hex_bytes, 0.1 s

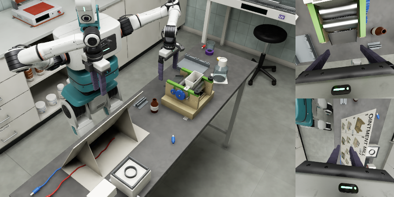R -208 806 963, 1 100 0, 72 0 -69, 40. L 116 983 1331, 0 100 0, -61 0 -79, 128. Base. Camera 1122, 0 66 75, 100 0 0

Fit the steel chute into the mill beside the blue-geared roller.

800800800800800800B037FD8026B7800800800000800800800
